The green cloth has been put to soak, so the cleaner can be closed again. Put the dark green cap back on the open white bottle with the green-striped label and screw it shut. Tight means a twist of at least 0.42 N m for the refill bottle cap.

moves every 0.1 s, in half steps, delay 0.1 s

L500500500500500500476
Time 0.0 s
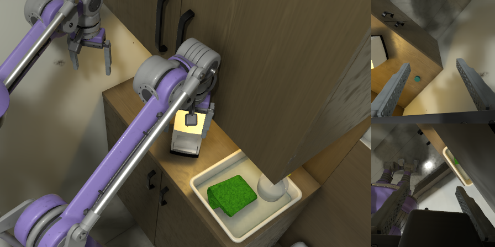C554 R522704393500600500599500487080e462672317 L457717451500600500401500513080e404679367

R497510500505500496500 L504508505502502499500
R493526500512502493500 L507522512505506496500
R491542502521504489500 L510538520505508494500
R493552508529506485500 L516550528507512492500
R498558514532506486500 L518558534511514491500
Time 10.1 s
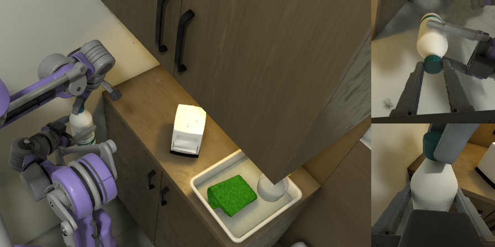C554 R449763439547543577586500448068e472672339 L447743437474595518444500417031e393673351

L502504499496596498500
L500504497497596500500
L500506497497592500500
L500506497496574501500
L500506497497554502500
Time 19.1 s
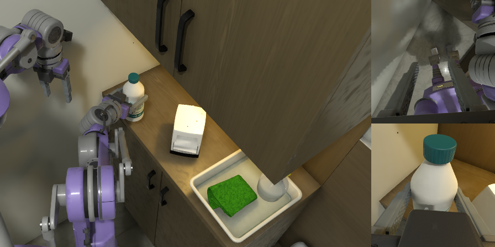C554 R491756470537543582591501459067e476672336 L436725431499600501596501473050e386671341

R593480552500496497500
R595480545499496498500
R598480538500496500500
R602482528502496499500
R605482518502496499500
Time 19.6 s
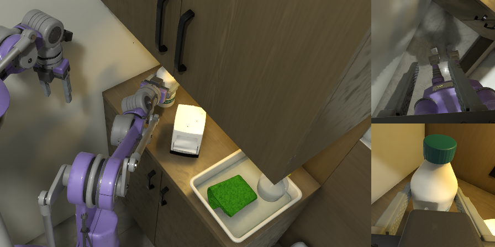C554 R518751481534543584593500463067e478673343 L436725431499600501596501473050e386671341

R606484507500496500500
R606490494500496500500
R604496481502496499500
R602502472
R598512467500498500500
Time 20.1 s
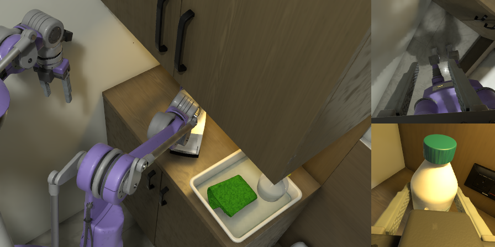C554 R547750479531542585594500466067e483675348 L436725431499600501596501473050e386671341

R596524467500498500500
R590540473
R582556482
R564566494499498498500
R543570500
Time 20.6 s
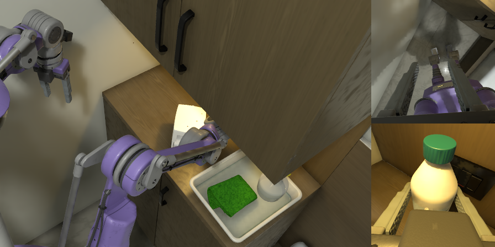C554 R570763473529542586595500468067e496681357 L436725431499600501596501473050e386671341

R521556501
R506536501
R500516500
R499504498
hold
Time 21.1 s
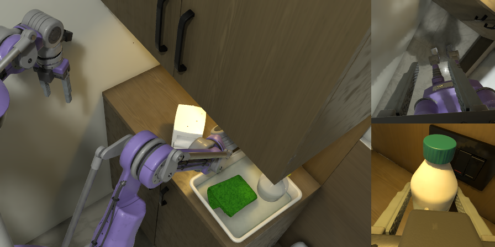C554 R573772473529542586595500468067e501685362 L436725431499600501596501473050e386671341

hold
R500498500500500500500
hold
hold
hold
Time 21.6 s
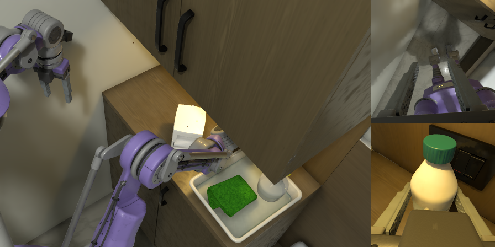C554 R573772473529542586595500468067e501685362 L436725431499600501596501473050e386671341

R500500500500500500513
hold
hold
hold
R499500498
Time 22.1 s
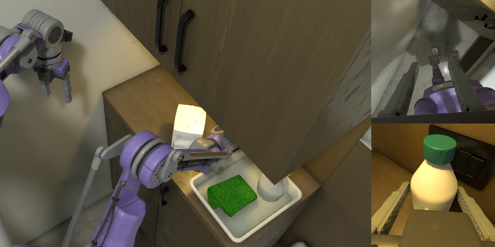C554 R573772473529542586595500468080e501685362 L436725431499600501596501473050e386671341

R493494485500498500500
R488484464
R482474443
R478466431
R476466430
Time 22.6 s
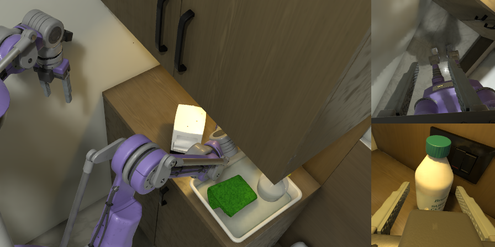C554 R569767462528542586595500469080e495679354 L436725431499600501596501473050e386671341

R478470436
R482476451
R489482466
R494490482
hold
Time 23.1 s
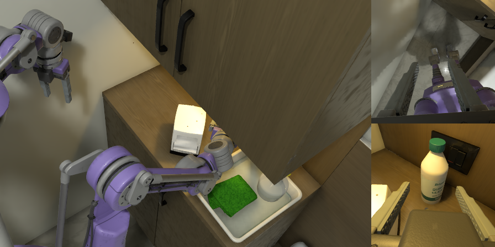C554 R565761450528542586595500469080e487674344 L436725431499600501596501473050e386671341

R502500499
hold
hold
hold
hold
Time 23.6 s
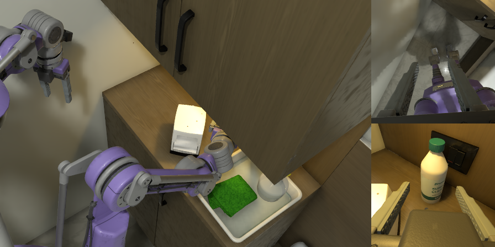C554 R565761449528542586595500469080e487674344 L436725431499600501596501473050e386671341

hold
hold
hold
hold
hold
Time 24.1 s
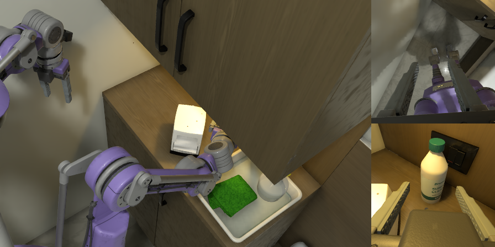C554 R565761449528542586595500469080e487674344 L436725431499600501596501473050e386671341

done
